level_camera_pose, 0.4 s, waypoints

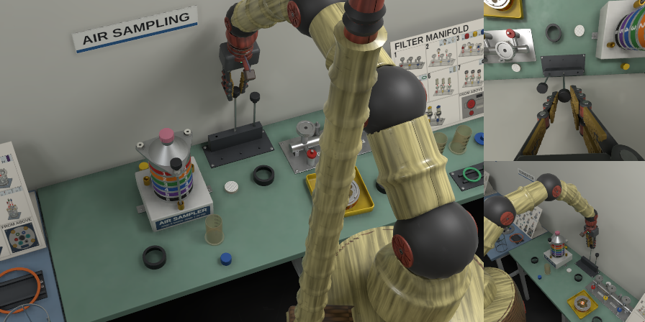R -10 1269 1257, -7 98 17, -94 -1 -35, 26. Base. Camera 1500, 0 78 62, 100 -1 0
R497817564493598517406499465026 B500500500

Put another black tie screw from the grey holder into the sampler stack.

R496804564493598517406499465018
